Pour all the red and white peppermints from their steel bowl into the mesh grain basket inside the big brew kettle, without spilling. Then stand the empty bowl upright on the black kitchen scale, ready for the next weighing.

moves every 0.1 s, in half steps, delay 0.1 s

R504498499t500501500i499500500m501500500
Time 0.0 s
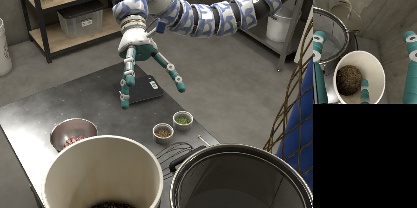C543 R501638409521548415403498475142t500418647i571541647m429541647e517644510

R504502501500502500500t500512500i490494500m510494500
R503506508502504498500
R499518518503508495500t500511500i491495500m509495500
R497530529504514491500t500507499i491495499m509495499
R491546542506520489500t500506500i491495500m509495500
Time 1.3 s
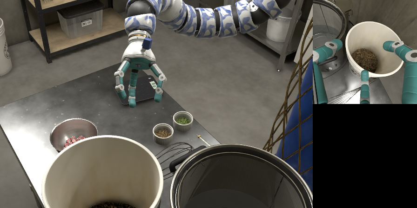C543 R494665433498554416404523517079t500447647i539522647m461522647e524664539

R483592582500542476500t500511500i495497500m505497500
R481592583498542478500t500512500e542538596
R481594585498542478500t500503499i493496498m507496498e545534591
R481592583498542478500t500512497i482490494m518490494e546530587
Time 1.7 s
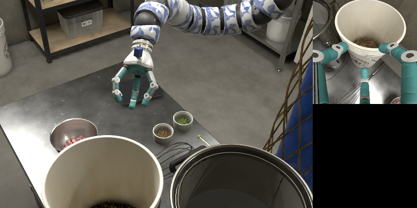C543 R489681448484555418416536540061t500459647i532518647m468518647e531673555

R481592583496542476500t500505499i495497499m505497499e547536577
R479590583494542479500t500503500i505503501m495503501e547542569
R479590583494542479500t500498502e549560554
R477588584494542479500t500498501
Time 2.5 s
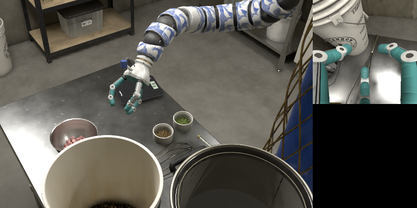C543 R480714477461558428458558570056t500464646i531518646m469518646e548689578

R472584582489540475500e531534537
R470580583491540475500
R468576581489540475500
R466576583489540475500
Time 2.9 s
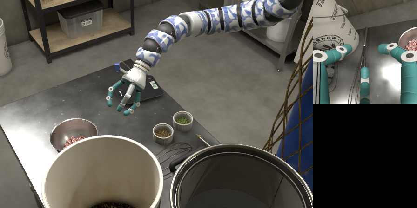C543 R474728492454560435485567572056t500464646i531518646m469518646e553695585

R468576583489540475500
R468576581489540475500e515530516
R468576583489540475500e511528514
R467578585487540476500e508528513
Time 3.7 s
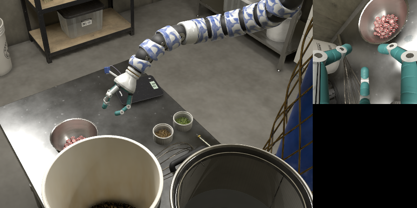C543 R461756521445567449538574556056t500464646i531518646m469518646e558706590

R477548555492528487500
R484536544494522491500
R491522528497516494500
R494510513
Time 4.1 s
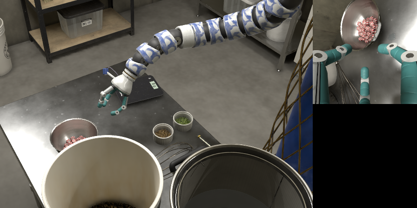C543 R456766532443569456553572544056t500464646i531518646m469518646e558710590

R499502504500504498500
hold
hold
hold
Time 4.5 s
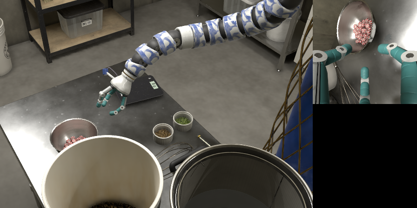C543 R455767534442570458556572541056t500464646i531518646m469518646e558711589

hold
R504496499
hold
hold
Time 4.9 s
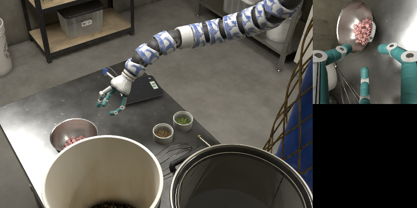C543 R455767534442570458556572541056t500464646i531518646m469518646e558710589

R504496499
hold
hold
hold
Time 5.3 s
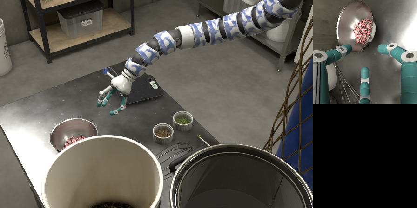C543 R455767534442570458556572541056t500464646i531518646m469518646e558710589

R499504496t500502500i497498500m503498500
R495512495t500506499i493496499m507496499
R484528489t500502500i498499500m502499500
R475542486500502500500
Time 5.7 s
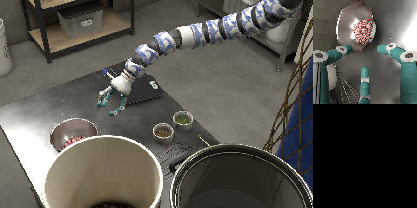C543 R455768534442570457556572541051t500466646i529517646m471517646e557711588

R466560480i502501501m498501501
R460572473t500500501
R460574473500502502500t500507498i491495497m509495497
R464566472t500504500i496498500m504498500
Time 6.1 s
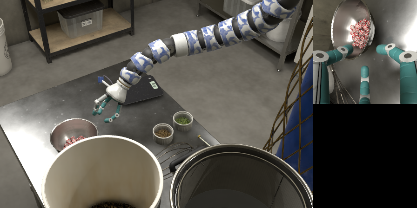C543 R449778531442570457557572540051t500467647i529517647m471517647e553715580

R474558478t500505500i496498500m504498500
R478544482t500503501i499499502m501499502
R483532487502502500500t500504501i497498501m503498501
R490526490t500505500i496498500m504498500
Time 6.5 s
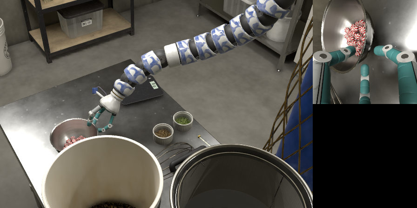C543 R443788526442569457556572540039t500473646i524514646m476514646e546718570

Rt500504499i495497498m505497498
Rt500512495i485491493m515491493
Rt500504498i495497498m505496498
Rt500508497i490494496m510493495
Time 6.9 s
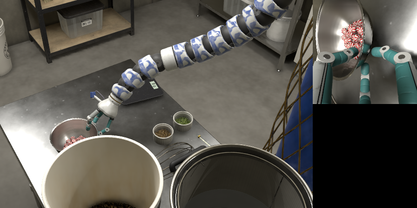C543 R441792525442570458557572540026t500479645i518510645m482511645e544718566

Rt500513495i485491492m516490491
Rt500522488i475486481m526484481
Rt500520488i478487483
Rt500521488
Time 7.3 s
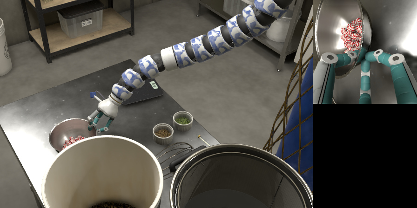C543 R441792525442570458557572540003t500487643i507505641m495505639e544718566

Ri479487484m517487486
hold
Ri479486484
Ri478486483
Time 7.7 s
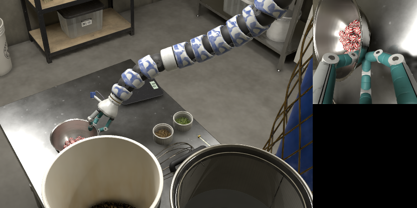C543 R441792525442570459557571540002t500488643i507505641m497505639e544718566

Rt500520487
Rm517487485
R504490499
R504482499500498502500
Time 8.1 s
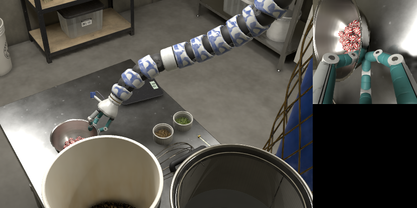C543 R441792525442570459557571540002t500488643i507505641m497505640e544718566

R504466499
R504448497501494504500
R507426493501492506500
R512406488501486506500
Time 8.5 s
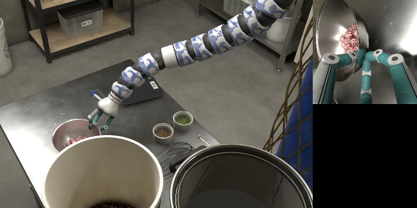C543 R442789525442571459557571542003t500488643i508505642m498506639e544716568

R522392478503480506500i477487481
R531384468503472506500m515486486
R541382456503466508500e504460542
R548380449501462508500e501460538
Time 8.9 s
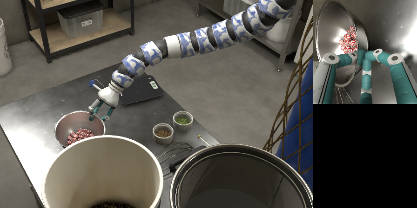C543 R445772522445571455550571550002t500488643i508504642m499506639e546711574

R553380444499462508500e500460535
R559382446497462505500e499464531
R562384448495464505500e499466527
R564384450495466505500e498466523
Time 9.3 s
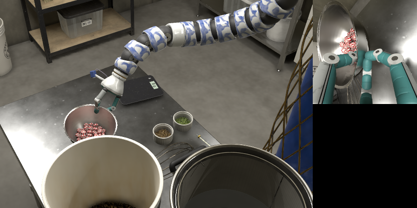C543 R453752512453570446536571561002t500488643i508504642m499507639e547704580

R566386451492468503500t500520487m514485486e496466521
R566386449492468503500e493466516
R566386449492470501500e488466510
R568386447492470501500e484466503
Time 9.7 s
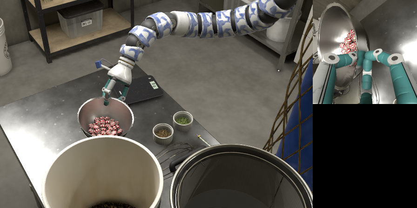C543 R464733503462568437522573565002t500488643i508504642m499507639e546697583

R566386449492470501500e482468499
R568384447490470502500e479466494
R565384445490470502500e475468486
R567386443490470502500e470466479
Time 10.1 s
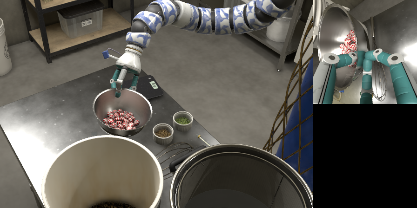C543 R476714494473566430509574566002t500488643i508504642m499507639e544690583

R568388439490470502500m514484487e468468471
R570394436492472501500e467468465
R571396430492472501500e468468457
R573402424492472501500m513484487e468470447
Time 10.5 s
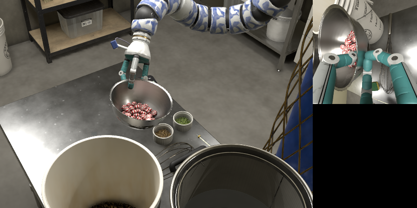C543 R488696484484563424498576564003t500488643i509504642m499507639e539684579

R574410417491472504500e472474438
R575422409491472504500t500520487e477480431
R576438403491474506500e486486423
R574448395491476508500e493490416
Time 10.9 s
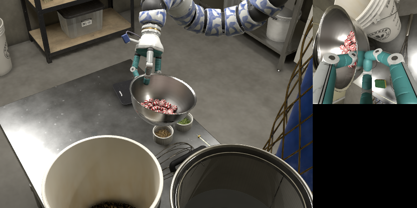C543 R500681470495561421485578561002t500488643i509503642m499507639e534679568

R571464389491480508500e502496412
R567476388492482510500e507498413
R560486395494484509500
R553492409494488509500
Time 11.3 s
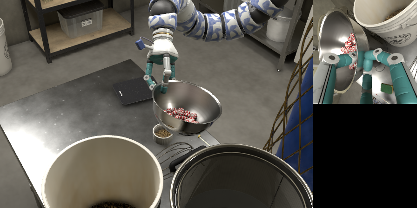C543 R513674451503558419474579555002t500489643i509503642m500507638e533677553

R542498427495490507500m512483487
R532500441495494505500
R523498459496496503500
R517498472496498503500m511483488
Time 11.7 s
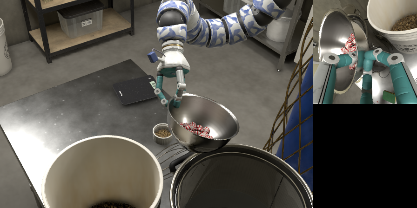C543 R520674437506556418466579552002t500489643i509503642m500507638e536677541

hold
hold
R504496499498500498500
Rm511482488
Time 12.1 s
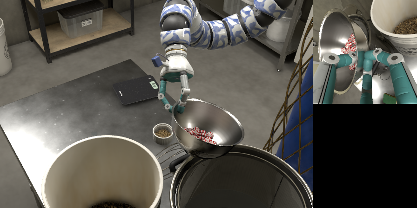C543 R522674433506556417464578551002t500489643i509503642m500507638e537677538

hold
hold
R505494493498498500500
R507492482498496502500
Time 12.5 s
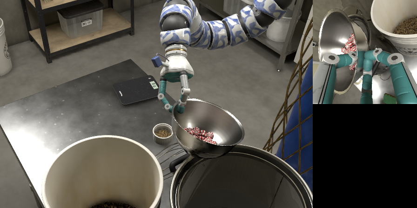C543 R522674433506556417464578551002t500489643i509503642m500507638e537677538

R514490465499490506500m510482488
R519486448502486510500e491478449
R529482426503478518500e490466425
R534476406504474522500e493458404
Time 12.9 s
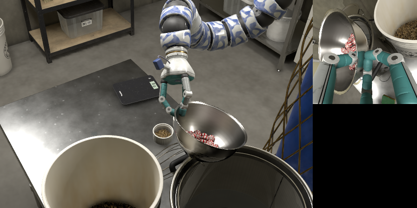C543 R523673428508557418459577549002t500489643i509503642m500507638e536676533

R539472393505470528500t501520487e500452386
R541468389508470531500t501520487
R542468395508470533500t501520487m510481489
R541466401508472535500t501520487
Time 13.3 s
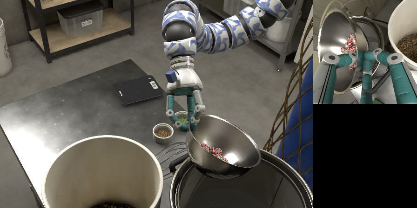C543 R529670411513562422440567543002t500489643i509502642m500507638e536667515

R537466412509474537500t501520487
R537468422509476539500t501520487
R534468433511476541500t501520487
R534468439511478541500t501521487m509481489
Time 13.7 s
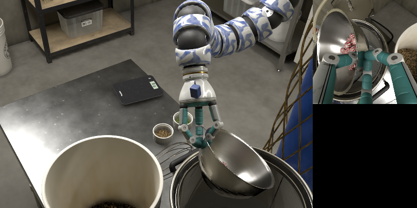C543 R535665395511569428420549535002t500489643i509502642m500506638e540657495

R531474446511478541500t501521487
R532476452509476539500t501520487
R531476456505474540500t501520487
R530476462501474538500t501520487
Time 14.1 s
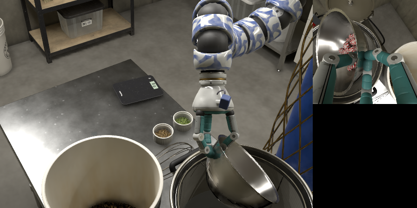C543 R540661385503575434407525525002t500489643i509502642m500506638e548648482

R529478470495474540500t501521487
R530478476493474538500t501521487
R529478482489474539500t501521487
R528476489487476539500
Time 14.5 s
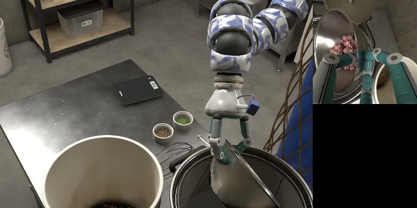C543 R544657379495575434400502509001t500489643i509502642m500506638e555646476

R529476493484476537500t501521486i477490482m509482489
R530476497482478538500t501521486
R528480499482480536500t501521486
R527484501482480536500t501521486
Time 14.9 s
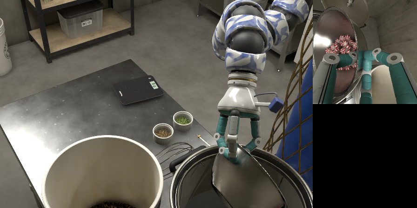C543 R548653376489567426402479496001t500489643i509501642m500505638e558649479

R525486504483482531500t501521486m509483490
R525486506483484530500t500519488m514488487
R526488507483484528500
R524490508483484528500e494516544
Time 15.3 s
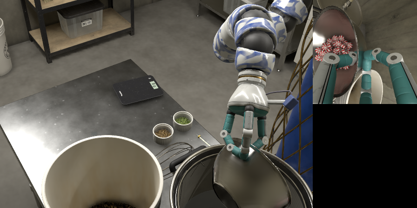C543 R552651377485556419409459489000t500489643i508501641m500505638e560654484

R522490510482486526500t500521487i475490481m515487487
R523488512480486526500
R523492514478486526500
R523494514478486526500
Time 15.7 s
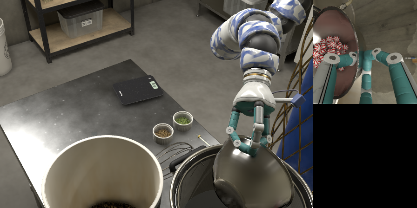C543 R556649378483545412418444487000t500489643i509501642m500505638e559657492

R523494514478486524500
R519494517478486524500
R518498519476486523500
R518500519476486523500
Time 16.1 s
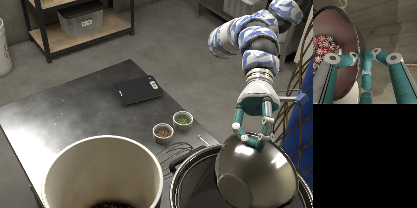C543 R559648380485531406429430488000t500489643i509501642m500505638e558663500

R520500519474486523500e500544547
R520502519474486523500m515487486e506554542
R518502519473488521500m516486486e508556541
R516502519473490521500e506546542
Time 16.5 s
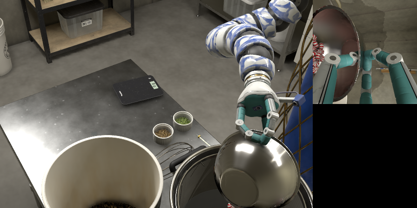C543 R562648383490515402440420494000t500490643i509501642m500505638e558670509

R516506519471490521500e502538546
R516508521471490521500e499528549
R514508522471490520500t500521487e498526545
R514510522471490520500e503536536
